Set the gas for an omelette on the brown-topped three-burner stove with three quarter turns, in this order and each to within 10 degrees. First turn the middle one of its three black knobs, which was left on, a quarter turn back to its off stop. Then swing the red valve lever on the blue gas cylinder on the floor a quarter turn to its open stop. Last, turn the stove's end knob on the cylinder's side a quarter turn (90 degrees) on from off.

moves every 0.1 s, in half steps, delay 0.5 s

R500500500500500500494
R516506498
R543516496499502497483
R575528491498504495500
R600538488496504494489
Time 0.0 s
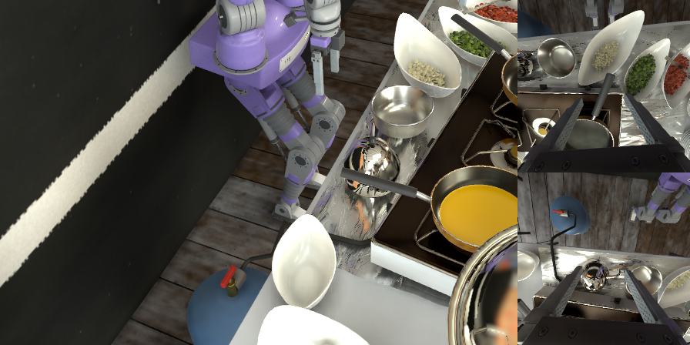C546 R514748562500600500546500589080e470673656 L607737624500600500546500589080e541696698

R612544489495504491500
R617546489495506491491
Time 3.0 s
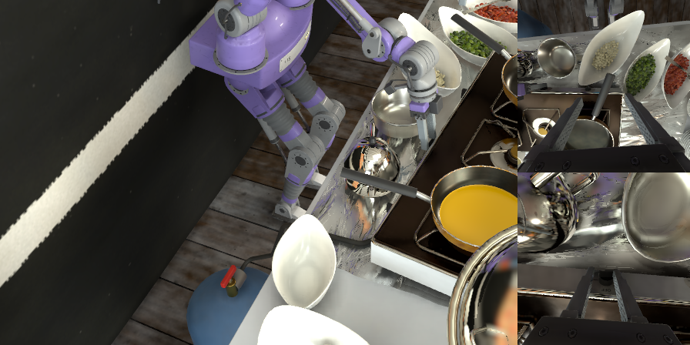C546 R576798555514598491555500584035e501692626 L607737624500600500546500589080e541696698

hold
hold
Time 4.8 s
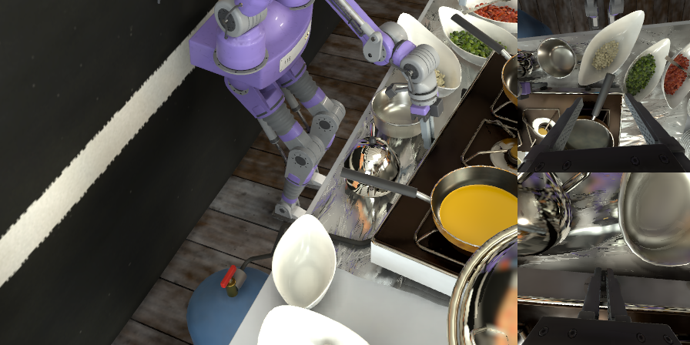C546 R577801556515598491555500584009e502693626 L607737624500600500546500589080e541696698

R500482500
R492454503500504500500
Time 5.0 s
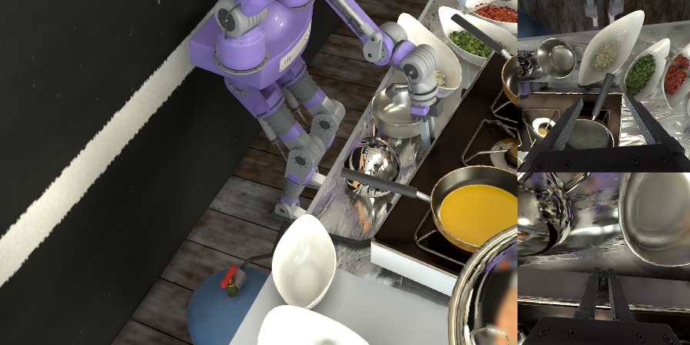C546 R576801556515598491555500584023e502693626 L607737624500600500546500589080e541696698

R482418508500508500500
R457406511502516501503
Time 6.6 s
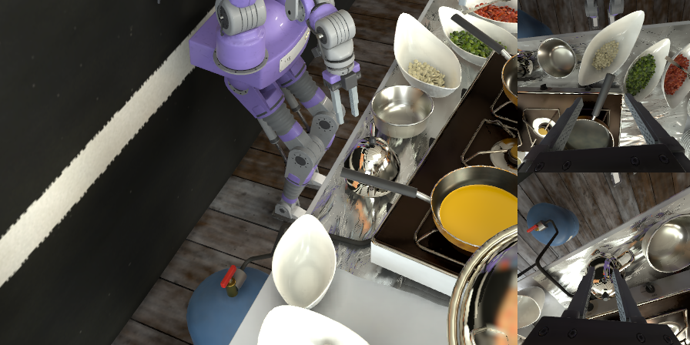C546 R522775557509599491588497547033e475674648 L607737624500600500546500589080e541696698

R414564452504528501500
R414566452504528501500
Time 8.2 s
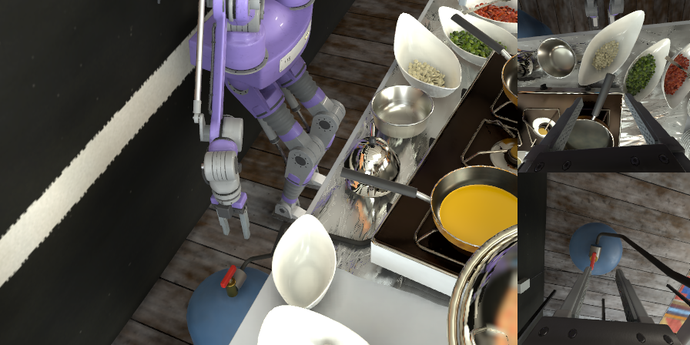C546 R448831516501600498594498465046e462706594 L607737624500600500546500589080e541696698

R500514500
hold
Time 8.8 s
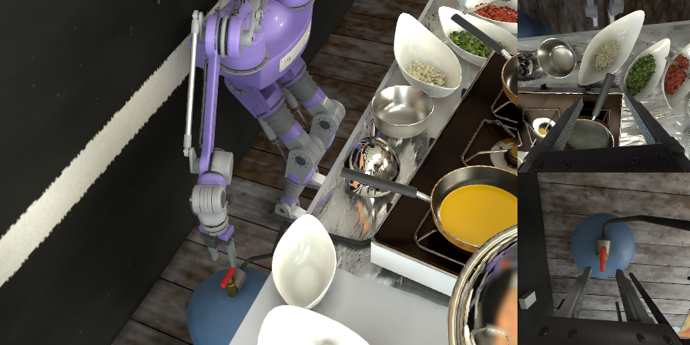C546 R439849511501600500588499453046e455724584 L607737623500600500546500589080e541696698

R497566503
R500572500500500500494
R500562500
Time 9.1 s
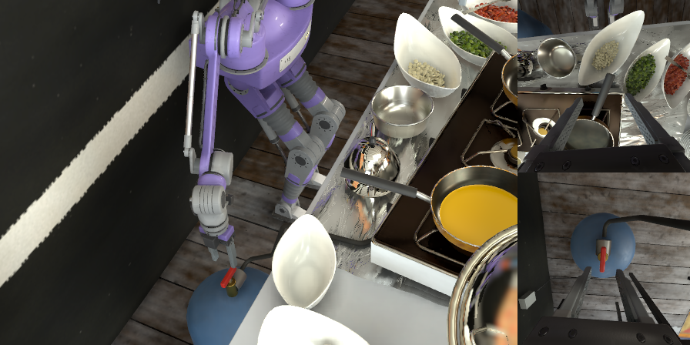C546 R439850511500600500588499453046e455724584 L607737624500600500546500589080e541696698

R500546500500500500496
R500528500
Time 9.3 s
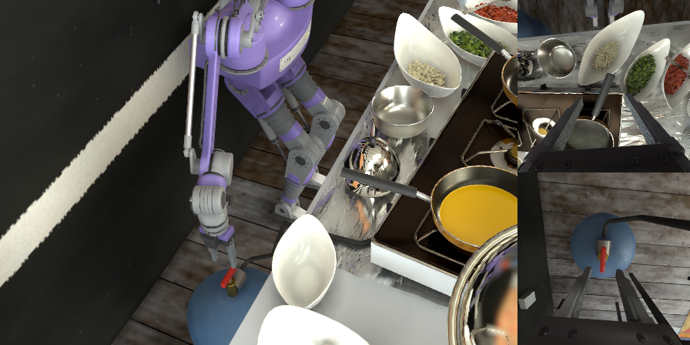C546 R439851511500600500588499453046e455725583 L607737624500600500546500589080e541696698

R500516500
hold
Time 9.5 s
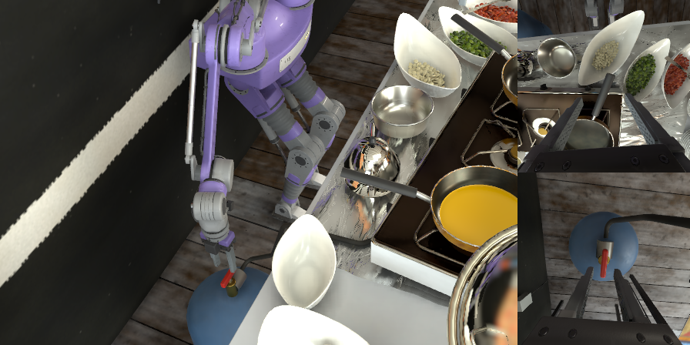C546 R439858512500600500589499455038e454731582 L607737624500600500546500589080e541696698

hold
R500498500499500502472
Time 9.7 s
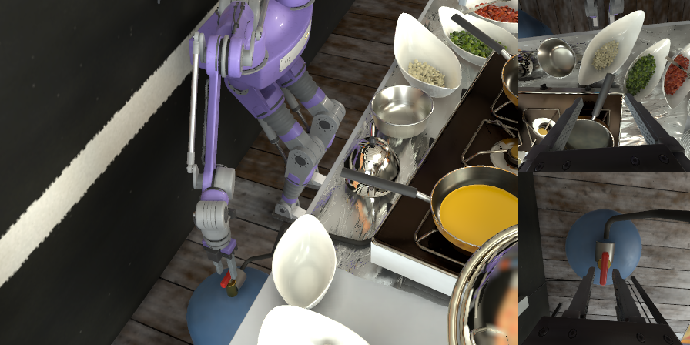C546 R439865512500600500589499454032e454736580 L607737623500600500546500589080e541696698

hold
hold
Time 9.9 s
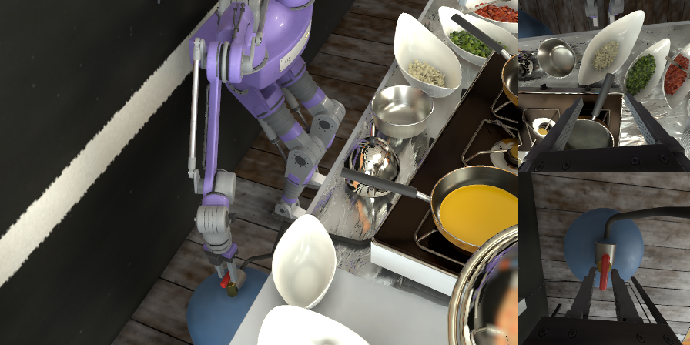C546 R439869512501600500589499454028e453739579 L607737624500600500546500589080e541696698

hold
R497500501500496500500
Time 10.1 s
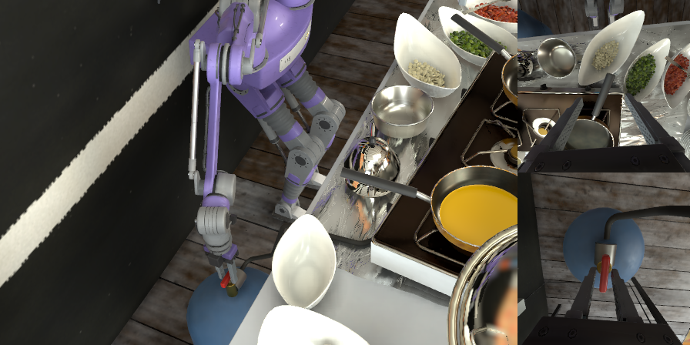C546 R439870512501600500589499454028e453740579 L607737624500600500546500589080e541696698

R499500502500476500500
R499500502500452500500
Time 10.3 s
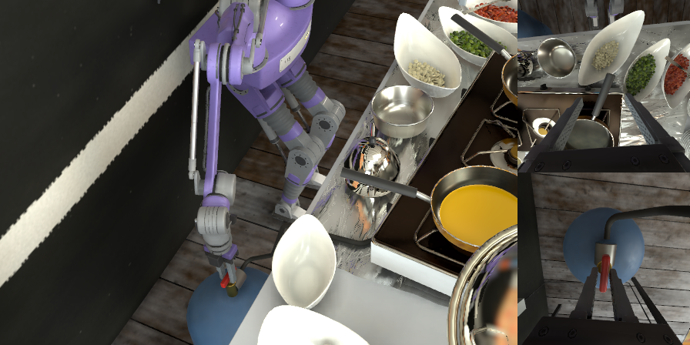C546 R439870512500600499589500454015e454740579 L607737624500600500546500589080e541696698

R499500502500426500500
R497500501502410501500
R498500499500404500500
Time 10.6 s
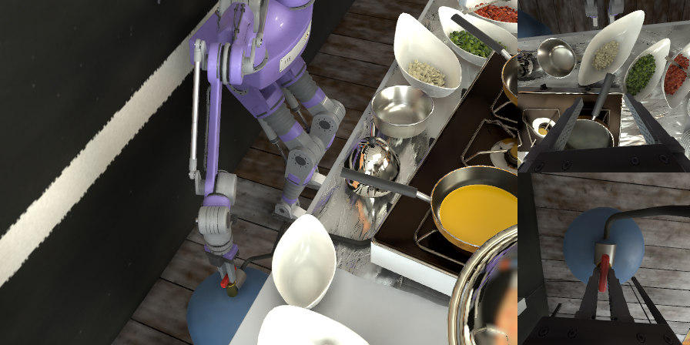C546 R439870512500600499589500454014e454740579 L607737623500600500546500589080e541696698

R497500501500402500500
R497500501500400500500
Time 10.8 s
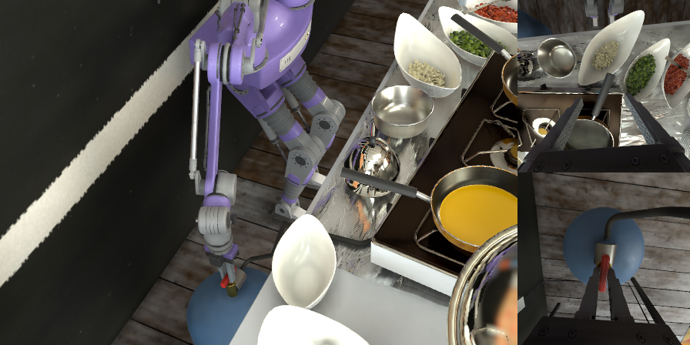C546 R439870512500600499591500459015e454740579 L607737624500600500546500589080e541696698

R497500501500400500500
R497500501500400500500
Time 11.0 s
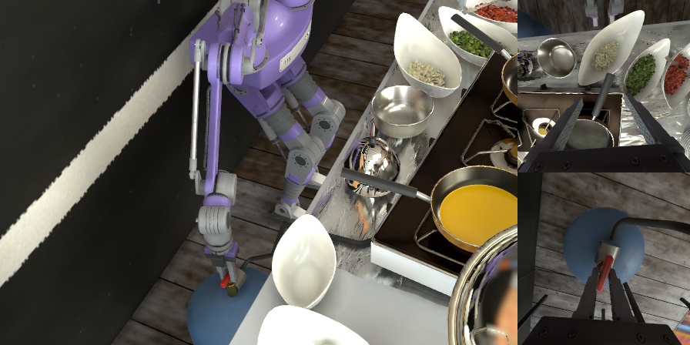C546 R439870512500600499598500482019e454740579 L607737623500600500546500589080e541696698

R497500501500400500500
R496500500500404500500
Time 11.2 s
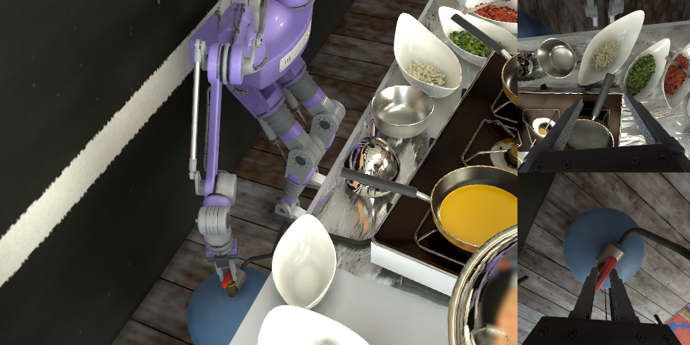C546 R439870511500600500599500514023e454740579 L607737624500600500546500589080e541696698

R496500500500410500500
R496500500500424500500
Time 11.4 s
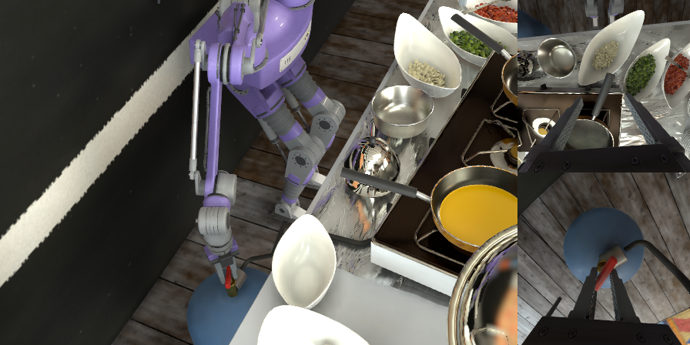C546 R439870511500600500589500546023e454740579 L607737623500600500546500589080e541696698

R494500500500438500500
R494500500500452500500
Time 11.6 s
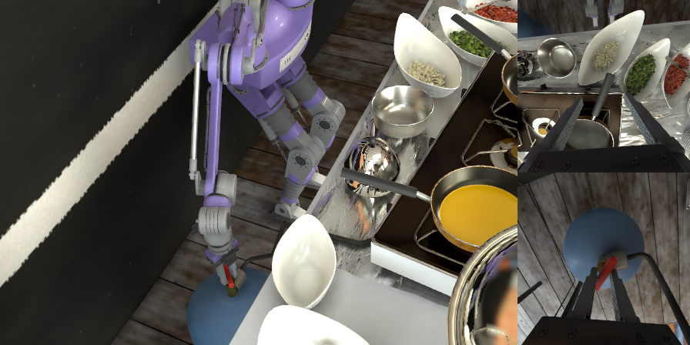C546 R439870511500600500568500573023e454740579 L607737624500600500546500589080e541696698

R494500500500464500500
R494500500500476500500
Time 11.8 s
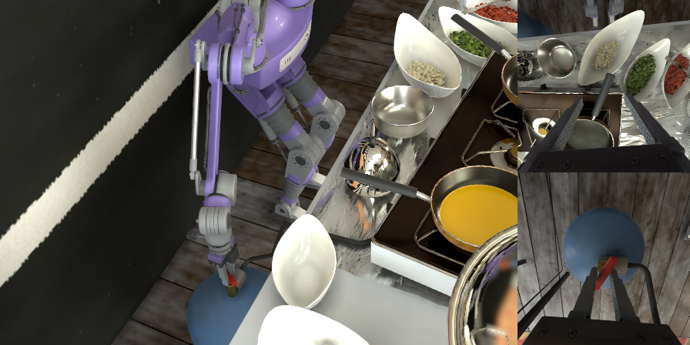C546 R439870512500600500542500591023e454740579 L607737624500600500546500589080e541696698

hold
hold
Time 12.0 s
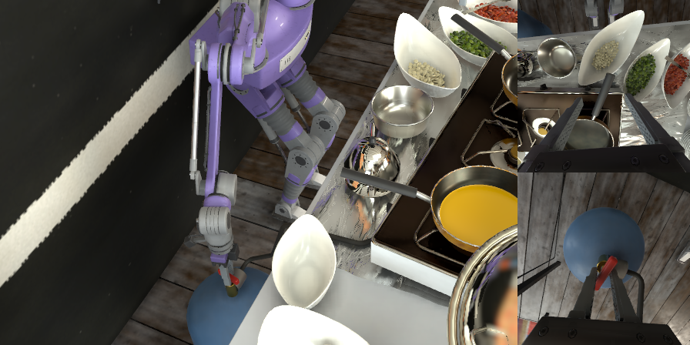C546 R439870512500600500517500599023e454740579 L607737624500600500546500589080e541696698

R500500500500500500500
hold
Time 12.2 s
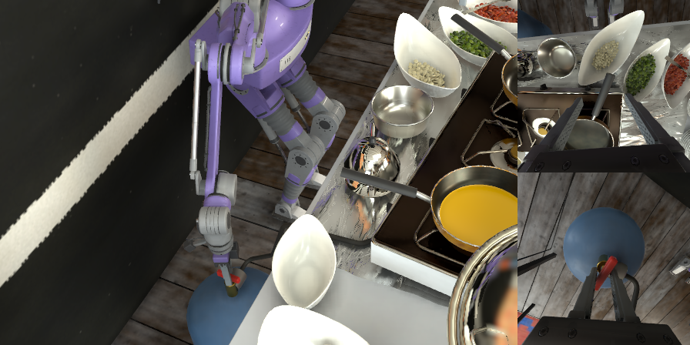C546 R439870512500600500502500600024e454740579 L607737624500600500546500589080e541696698

hold
hold
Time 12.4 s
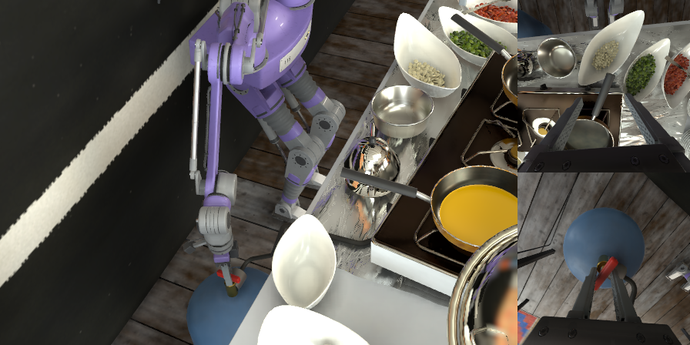C546 R439870512500600500496500600025e454740579 L607737624500600500546500589080e541696698

R498500499500500500517
R496500499500504500500
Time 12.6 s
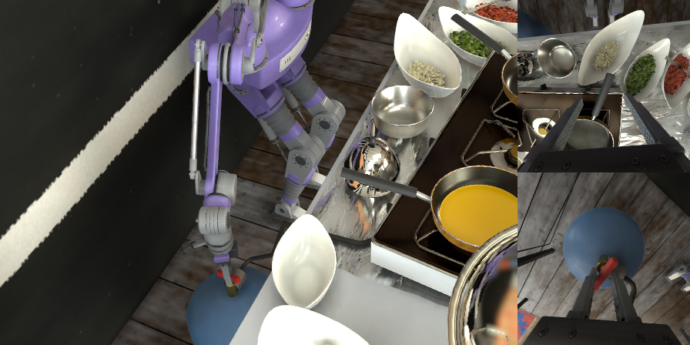C546 R439870512500600500495500600025e454740579 L607737624500600500546500589080e541696698

R496500499500510500500
R498498499500514500500
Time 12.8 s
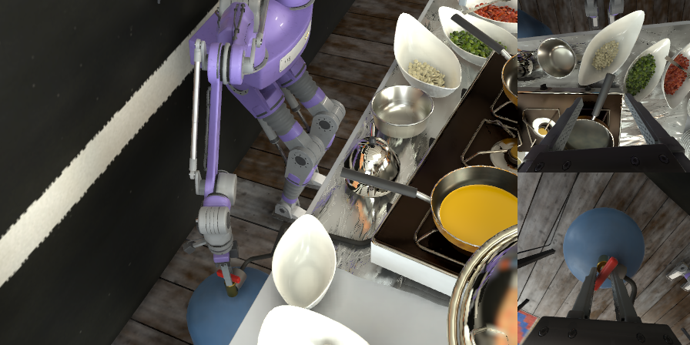C546 R439870512500600500497500600025e454740579 L607737624500600500546500589080e541696698

R500486500500514500500
R500468500500510500500
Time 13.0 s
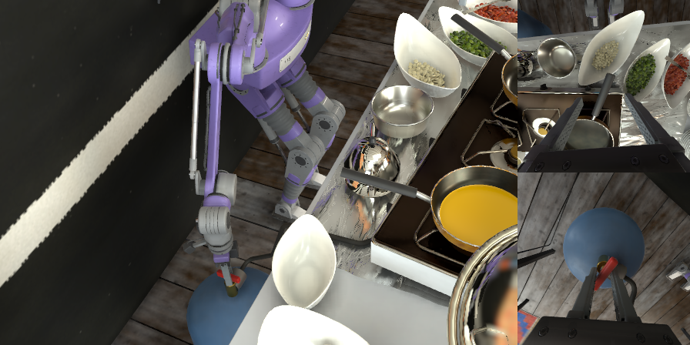C546 R439870512500600500497500600025e454740579 L607737624500600500546500589080e541696698

R504434501497508501500
R510402502496506500497
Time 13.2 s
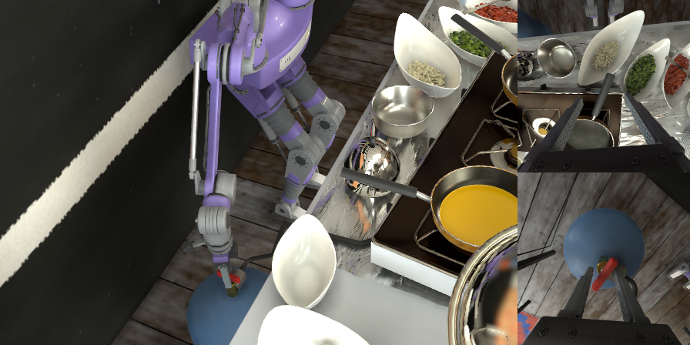C546 R439870512500600500499500600042e454740579 L607737624500600500546500589080e541696698

R531390504495508502500
R549396507493508501496
